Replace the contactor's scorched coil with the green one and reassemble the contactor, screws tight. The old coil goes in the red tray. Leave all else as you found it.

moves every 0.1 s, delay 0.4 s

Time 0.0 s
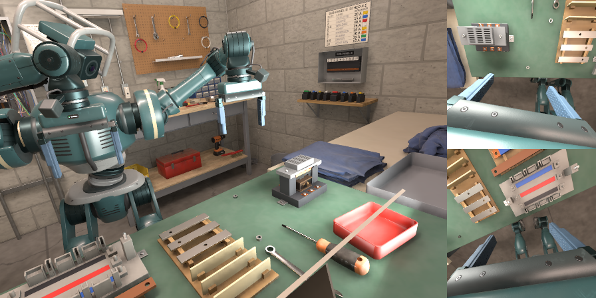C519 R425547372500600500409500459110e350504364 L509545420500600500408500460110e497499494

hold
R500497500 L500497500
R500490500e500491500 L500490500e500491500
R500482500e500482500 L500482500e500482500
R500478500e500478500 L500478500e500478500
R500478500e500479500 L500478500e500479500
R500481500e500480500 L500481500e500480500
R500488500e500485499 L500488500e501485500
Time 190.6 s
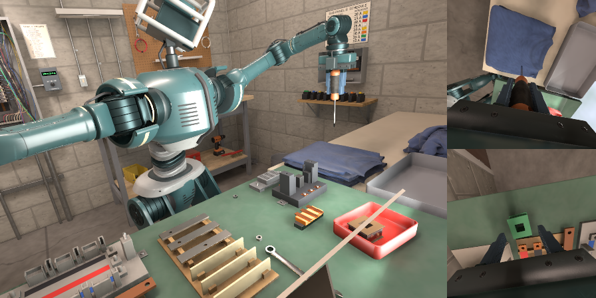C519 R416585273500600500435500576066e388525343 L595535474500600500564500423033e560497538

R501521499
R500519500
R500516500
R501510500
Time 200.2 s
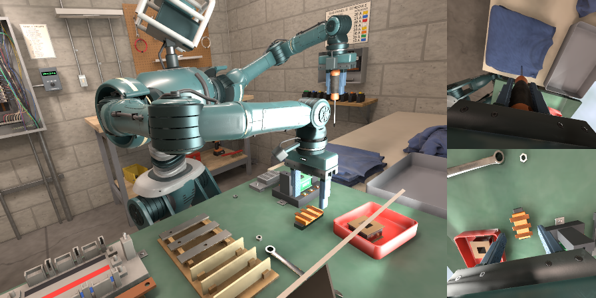C519 R544586384499600500441499581066e479521347 L595535474500600500564500423033e560497538

R501507500
R501516500
R500521500
R500522500500500499500
R500521500
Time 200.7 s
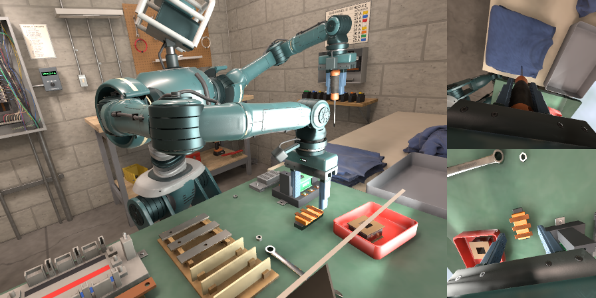C519 R544586384500600500441500581066e479522348 L595535474500600500564500423033e560497538

R500518500
R500510500
hold
hold
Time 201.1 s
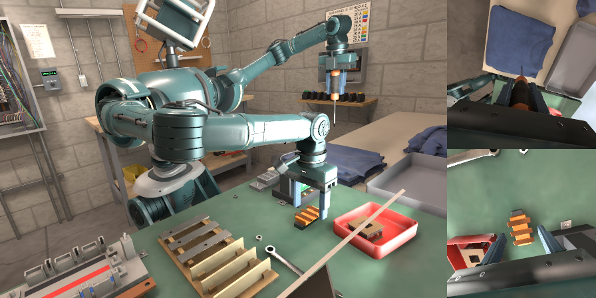C519 R545595385500600500441500580066e480527348 L595535474500600500564500423033e560497538

R500500500500500500460
R500500500500500500460
R500500500500500500460
R500500500500500500460
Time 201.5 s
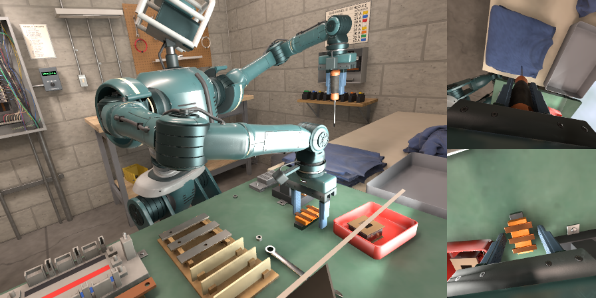C519 R545599385500600500441500580066e480528348 L595535474500600500564500423033e560497538

R500500500500500500460
R500500500500500500490
R500500500500500500490
R500500500500500500490
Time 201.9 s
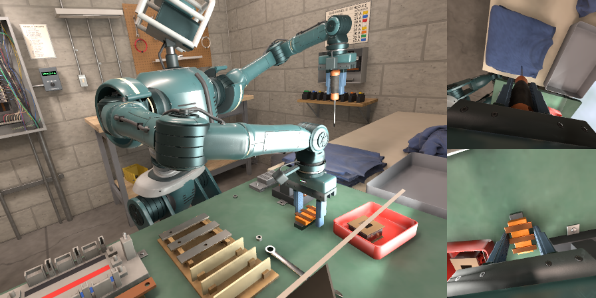C519 R545599385500600500441500580046e480528348 L595535474500600500564500423033e560497538

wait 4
R500490500
R500478500
R500468500
R500462502
R501461506
R502463514e505478506
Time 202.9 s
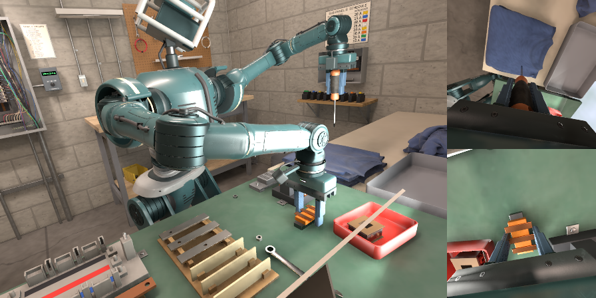C519 R545596385500600500441500580046e480526348 L595535474500600500564500423033e560497538

R503470528
R505478542
R507486550
R508490551
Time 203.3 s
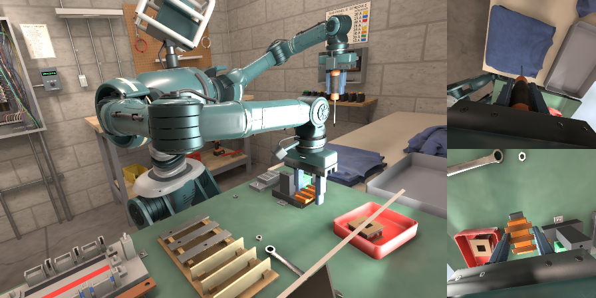C519 R545580386500600500441500581046e480517349 L595535474500600500564500423033e560497538

R507494546500500500500
R505500538
R503510523
R501517509
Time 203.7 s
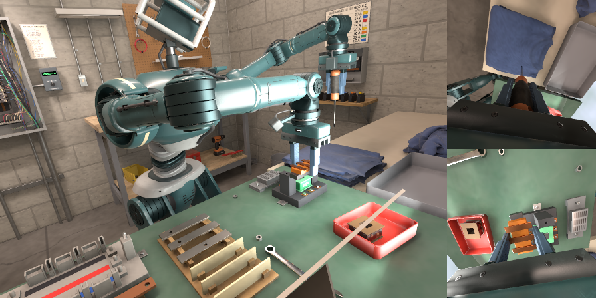C519 R547572405500600500441500580046e490513359 L595535474500600500564500423033e560497538

R500512501
hold
hold
hold
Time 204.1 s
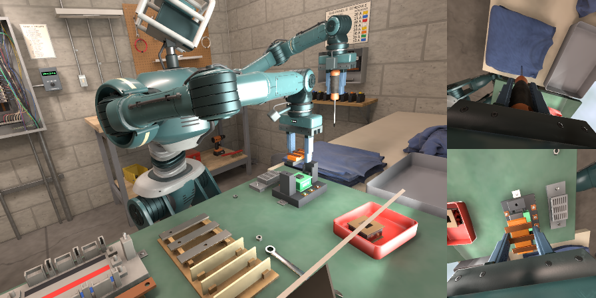C519 R549574419500600500441500581046e495515366 L595535474500600500564500423033e560497538

R500500500
hold
hold
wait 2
R499505500
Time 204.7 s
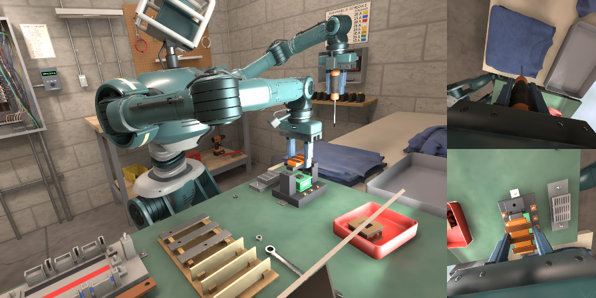C519 R549576419500600500441500581046e495515366 L595535474500600500564500423033e560497538

R499510500
R500508500
hold
hold
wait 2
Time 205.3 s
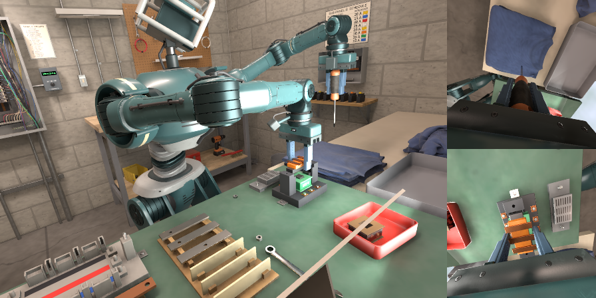C519 R548579419500600500441500580046e495517366 L595535474500600500564500423033e560497538

R500506499
R500512499
R500512500500501500500
R500508500
R500504500
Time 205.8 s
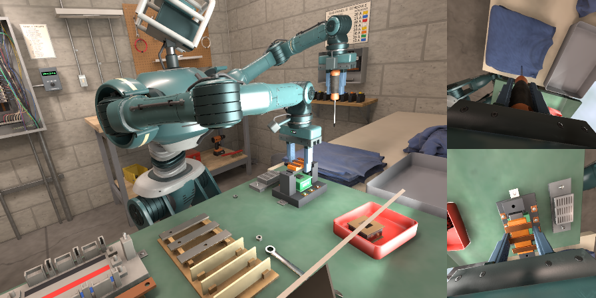C519 R548580419500600500441500580046e495518366 L595535474500600500564500423033e560497538

R499503500
hold
hold
hold
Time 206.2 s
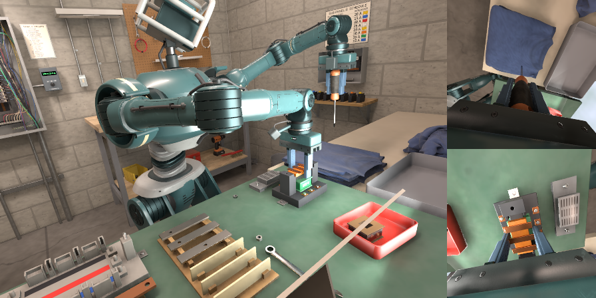C519 R548584419500600500441500581046e496519366 L595535474500600500564500423033e560497538

R499504500500500500517
hold
hold
R500500500
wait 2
R500493500
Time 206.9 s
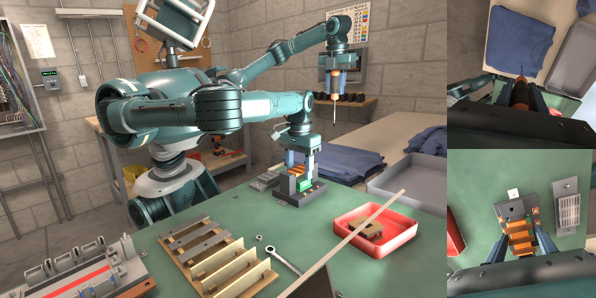C519 R548585419500600500441500581063e496520366 L595535474500600500564500423033e560497538

R500482500
R495476506500500500510
R485475516
R474482528499499500500
R466493538
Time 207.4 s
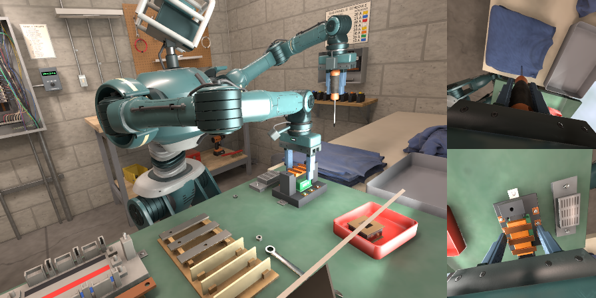C519 R548583419500600500441500581063e495518366 L595535474500600500564500423033e560497538

R465506539
R470519532
R480526521
R492527509
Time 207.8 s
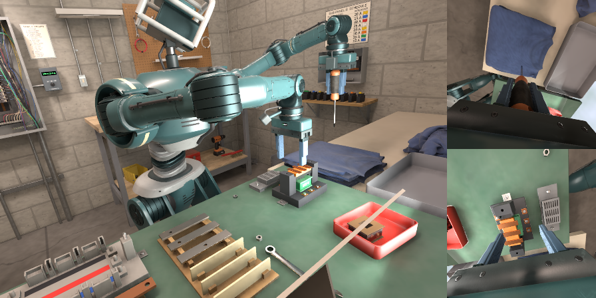C519 R542574426500600500441500581073e495514366 L595535474500600500564500423033e560497538

R498521502
R500510500
hold
hold
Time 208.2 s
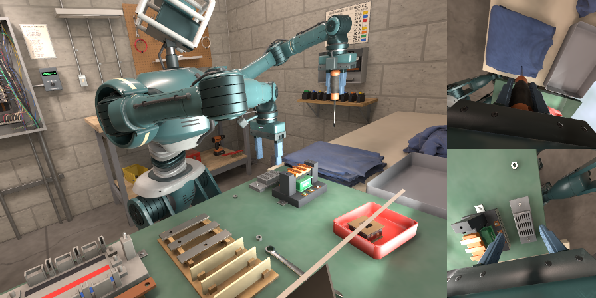C519 R529581440501600499441501581073e498515371 L595535474500600500564500423033e560497538

hold
hold
hold
R499507499500499500500
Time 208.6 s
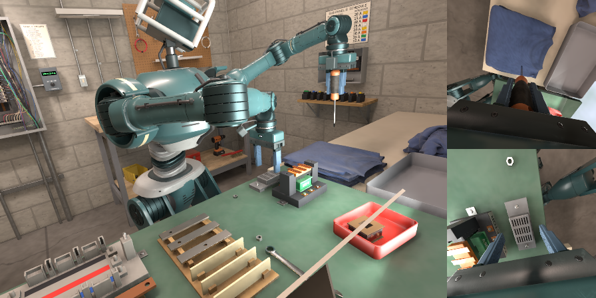C519 R528586440500600500441500580073e499518372 L595535474500600500564500423033e560497538

R497515498
R497520498
R499522498
R500521499
R500517500
R500510500
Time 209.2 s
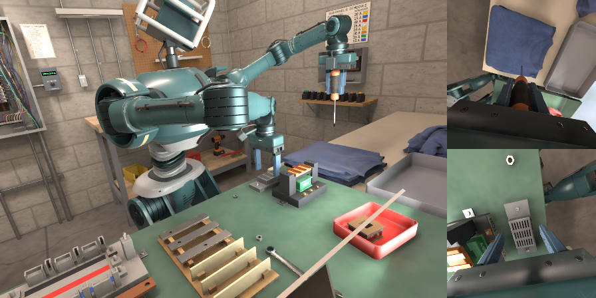C519 R527592440500600500440500580073e499521371 L595535474500600500564500423033e560497538

R500503500
hold
R500500500500500500460
R500500500500500500460
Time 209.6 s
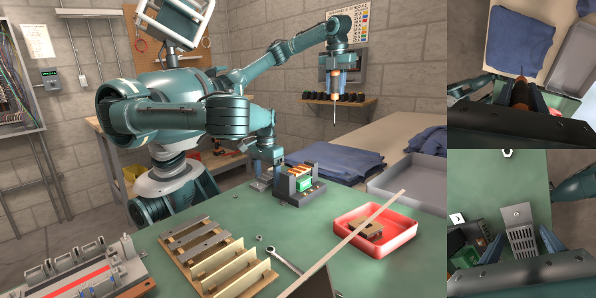C519 R527599439500600500440500580073e499525372 L595535474500600500564500423033e560497538

R500500500500500500460
R500500500500500500460
R500500500500500500460
R500500500500500500490
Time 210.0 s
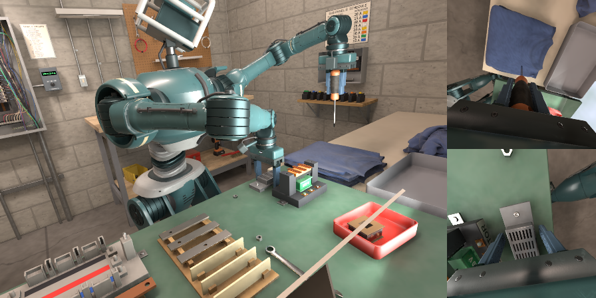C519 R527599439500600500440500580061e499525372 L595535474500600500564500423033e560497538

R500500500500500500490
R500500500500500500490
hold
hold
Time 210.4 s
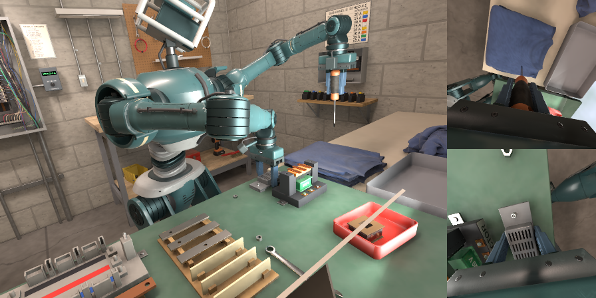C519 R527599439500600500440500580051e499525372 L595535474500600500564500423033e560497538

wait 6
R500489500
R500476500
R500466500
R501461499
R507460492
R514463483
R523472471
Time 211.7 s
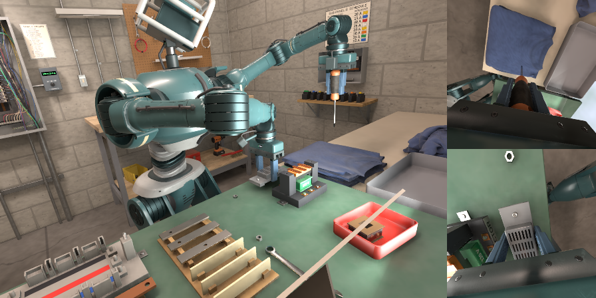C519 R527590439500600500440500580051e499520371 L595535474500600500564500423033e560497538

R530481463
R532489461
R528496466500500500500
R517508479
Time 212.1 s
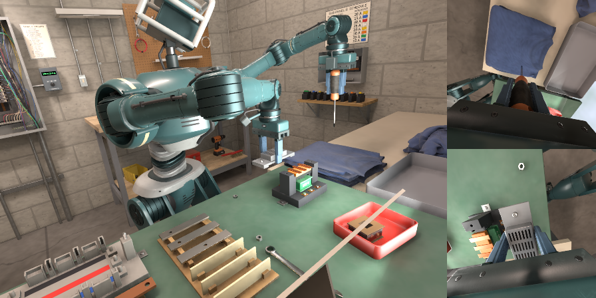C519 R534575432500600500440500580051e496513367 L595535474500600500564500423033e560497538

R507517491
R502513498
hold
hold
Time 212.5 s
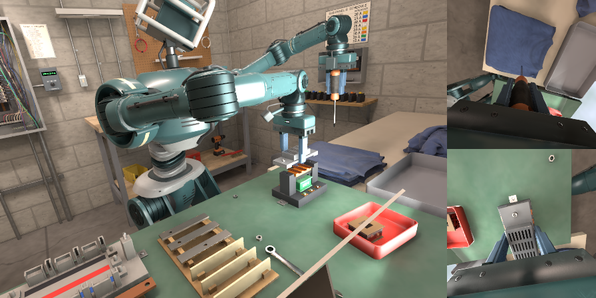C519 R546573418499600500440500580051e493514363 L595535474500600500564500423033e560497538

hold
hold
hold
hold
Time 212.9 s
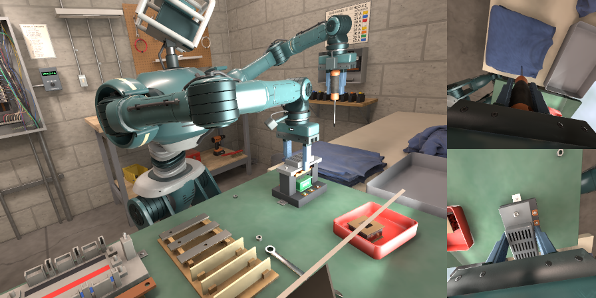C519 R546577417500600500440500580051e494516363 L595535474500600500564500423033e560497538

hold
hold
R500505500500501500500
R500509500
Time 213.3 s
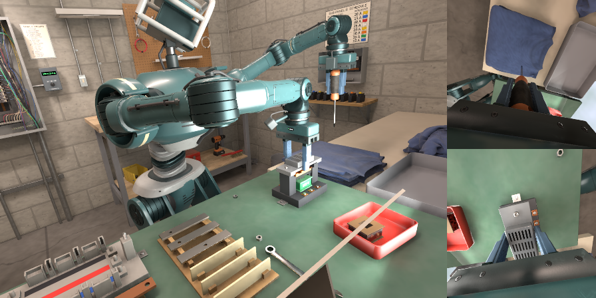C519 R546577417500600500440500580051e494516363 L595535474500600500564500423033e560497538

R500506500
R500502500
hold
hold
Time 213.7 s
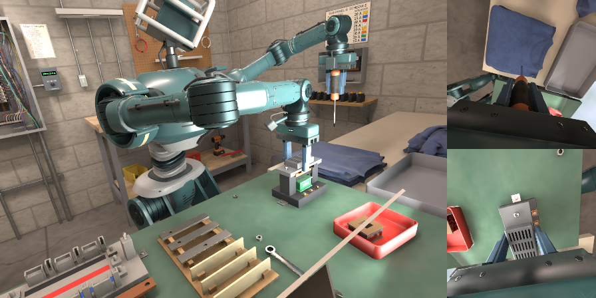C519 R546579418500600500441500580051e494517363 L595535474500600500564500423033e560497538

hold
R500502500501500500515
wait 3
R500494500
R500482500e499487501
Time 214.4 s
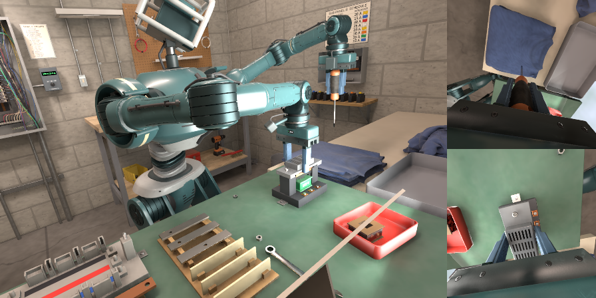C519 R546579418500600500441500580054e494517363 L595535474500600500564500423033e560497538

R499472498503505499500
R496469496507514497500
R494475493513524495500
R492484491518534494500
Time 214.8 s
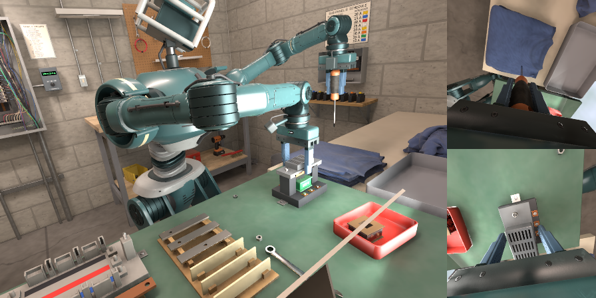C519 R546578418500600500441500580066e494517363 L595535474500600500564500423033e560497538

R491490489521539495500
R490492489524539497500
R490491488527538501478
R490490488529537504500
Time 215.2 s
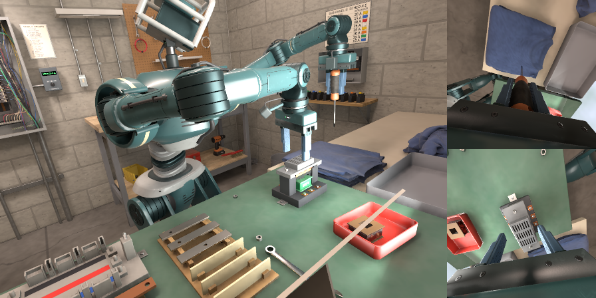C519 R544565415508599514465489593066e484513353 L595535474500600500564500423033e560497538

R490490488530536506500 L497500496
R490490488532534507500 L491500489
R490489488534531510500 L484500480
R489489487535528513500 L478501472
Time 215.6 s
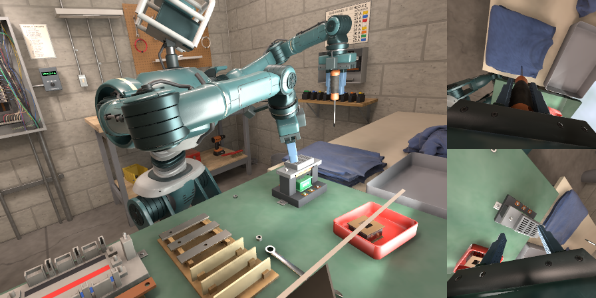C519 R540561410525588541521454586057e465520339 L595535474500600500564500423033e560497538

R489488487536525515500 L474502467e503487481
R489487487538522516500 L472502464e503485477
R489487486538519517500 L471502464e503486475
R489488486539516518500 L471502464e502487473
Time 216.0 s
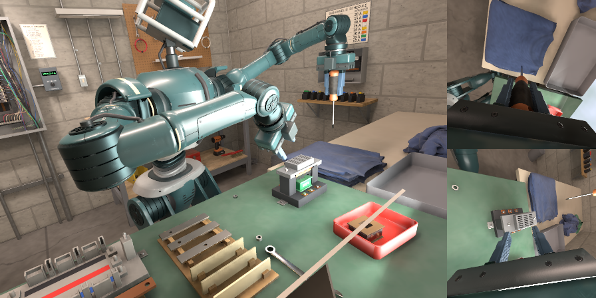C519 R536556404541566563562429533044e446530332 L590536467500600500564500423033e561494534

R489488487538512519500 L471502464e501487470
R490488487536508518500 L470501464e501488469
R491490489530506515500 L471501464e500488468
R494493491522504511500 L473502465e498489467
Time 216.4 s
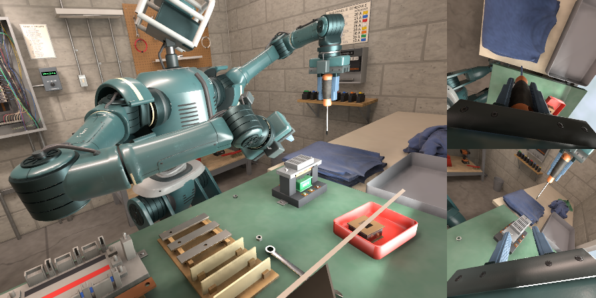C519 R531551398551537578581449472044e430537331 L578537451500600500564500423033e563488523

R496495495514502506500 L477502471e497492471
L482501478e497494478
L489500486
hold
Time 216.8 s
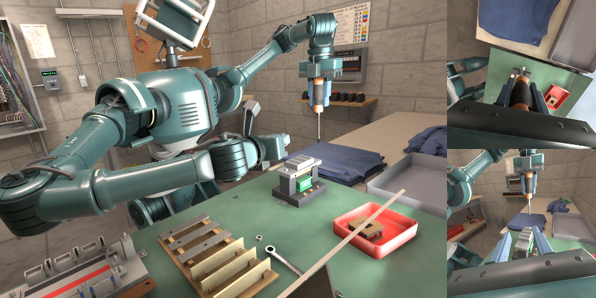C519 R527546392555510583583492445044e422542333 L565538435500600501564500423033e563482508

L499500499
hold
hold
hold
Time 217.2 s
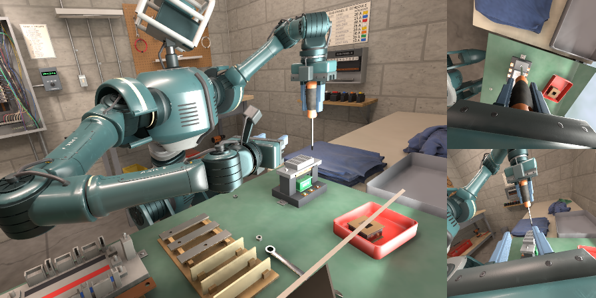C519 R526545391556505583583500444044e421542333 L559538427500600500564500423033e562481502

L499505500
L497510499
L498511499
L499511499
L500510500
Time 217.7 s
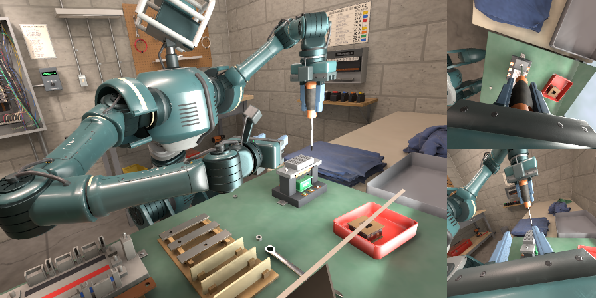C519 R526545391556505583583500444044e421542333 L558538426500600500564500423033e562481501

L500508500500504500500
L499506501500524500500
L499506502500546500500e506511502
L500505503500556501500e507512503
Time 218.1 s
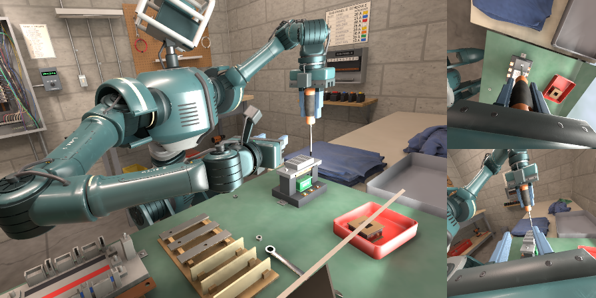C519 R526545391556505583583500444044e421542333 L558543426500600500564500423033e563482501

L500505503500558501500e508514503
L500505503500558501500e508515503
L501505503500557501500e507514503
L502505503500557501500e507514503
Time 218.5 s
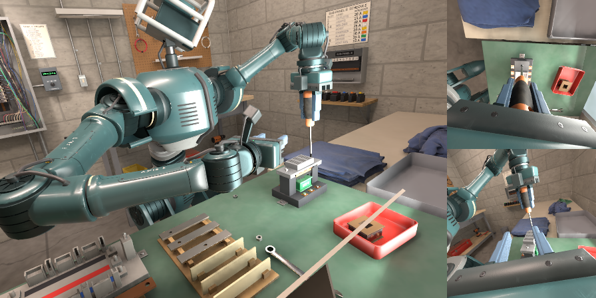C519 R526545391556505583583500444044e421542333 L557544426501600500523500403033e565486501

L502505503500558501500e507514502
L502505502500558500500e506514501
L502505501500557500500e505513500
L503505501501557501500e505512500
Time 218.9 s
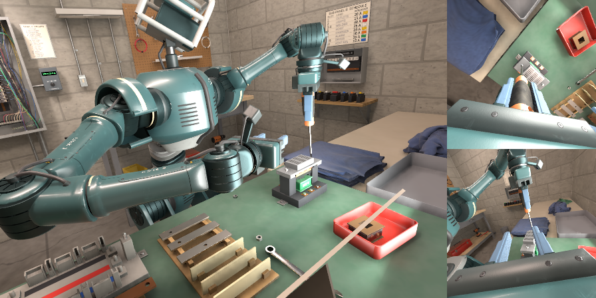C519 R526545391556505583583500444044e421542333 L557544428501600500449500414033e567490502

L503505500501557501500e505512499
L503505500500558501500e505513499
L503506499500558501500e504512498
L502506499501558501500e504511497
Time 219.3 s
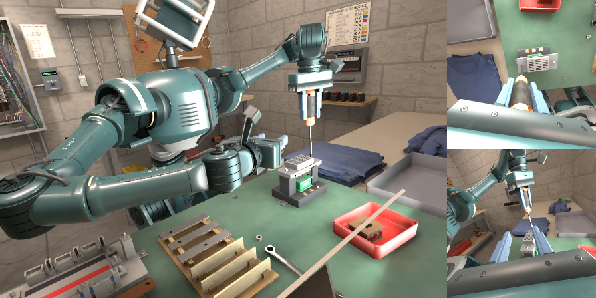C519 R526545391556505583583500444044e421542333 L558544428501600500400501495033e570496503

L502506498501558500500e504511496
L501506498501558501500e503510495
L501506498501557501500e503510496
L500506498501557501500e503510496
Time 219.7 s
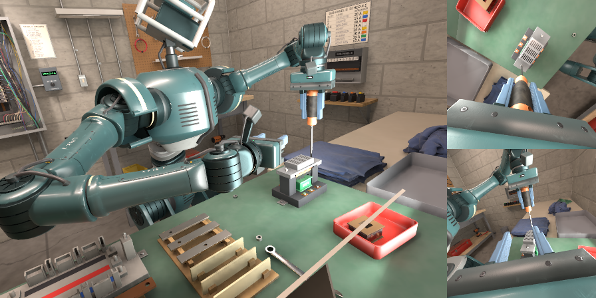C519 R526545391556505583583500444044e421542333 L560544428500600499424501565033e571499502

L500506498501558501500e503511496
L499506498501558500500e502510495
L498506498501553500500e502509496
L499506499501533501500e502507499
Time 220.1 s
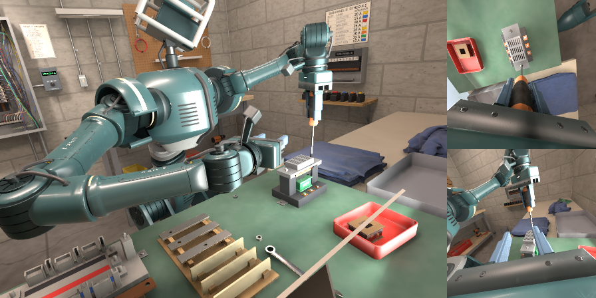C519 R526545391556505583583500444044e421542333 L560544427500600499512501599033e572503500

hold
L500506501500502501500
hold
L500505500
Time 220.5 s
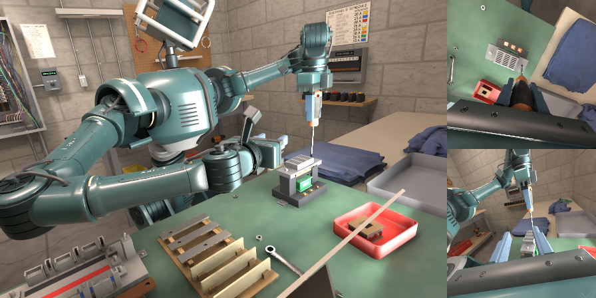C519 R526545391556505583583500444044e421542333 L560544426501600500580500561033e573506498

L500499500
L500494501501496501500
L501492502501476500500
L501495502500455500500e498491504
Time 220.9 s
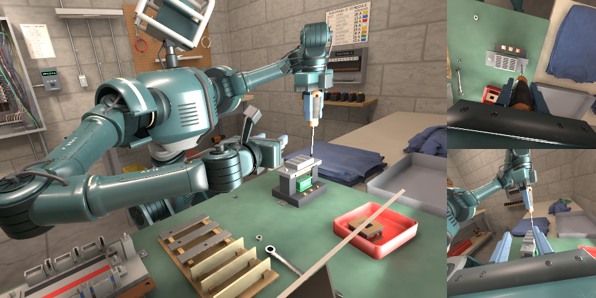C519 R526545391556505583583500444044e421542333 L560544426500600499582500557033e573506498

L502498503500446500500e498491507
L502499504500443500500
L500499503500443500500e497491505
L500498503500443500500
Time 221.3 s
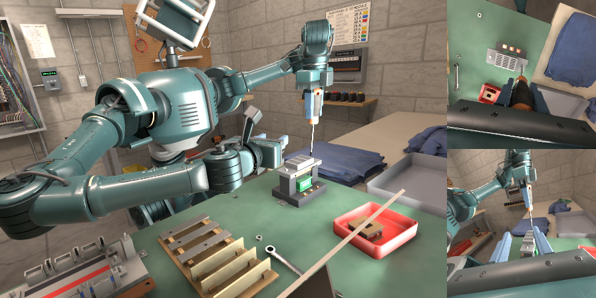C519 R526545391556505583583500444044e421542333 L560542426500600500572500570033e573505498

L499498503501443500500
L498499503501443500500e497490503
L498499502500444500500
L498499501500443500500e496489504
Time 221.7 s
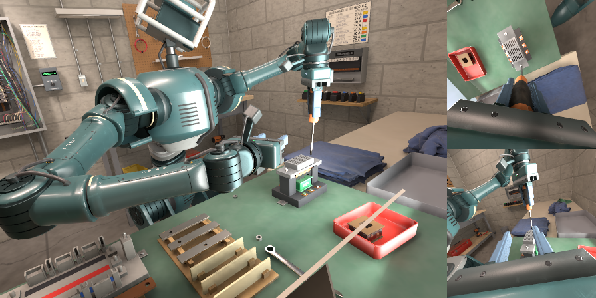C519 R526545391556505583583500444044e421542333 L560541428500600500484500599033e571500501

L498499501500443500500
L497498500500443500500
L497499500500443500500e495488501
L498499499501443500500
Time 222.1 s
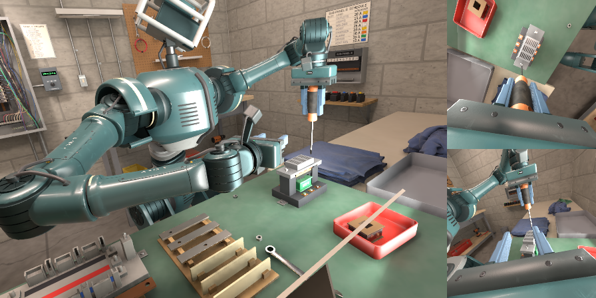C519 R526545391556505583583500444044e421542333 L560541429500600500414500552033e570496503

L498498498500443500500e494488499
L498499498500443500500
L498499498500444500500e493487499
L500498498500444500500
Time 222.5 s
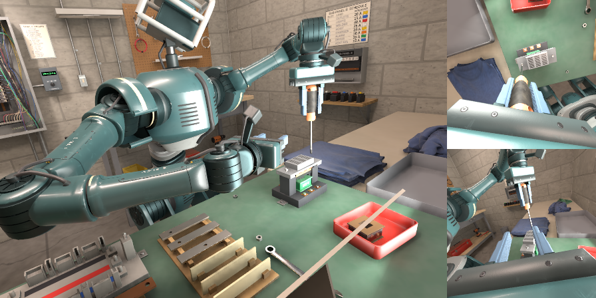C519 R526545391556505583583500444044e421542333 L559541429500600500406500467033e568491503

L500498497500443500500e492487499
L501499497500443500500
L501499497500443500500e491486499
L502499498500447500500
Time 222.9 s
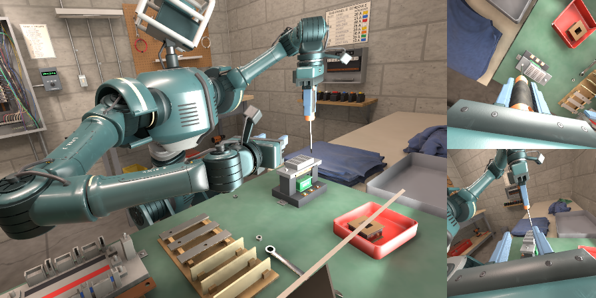C519 R526545391556505583583500444044e421542333 L558540428500600500454501411033e566487503

L501499499500468500500
L500499500500489500500
hold
hold
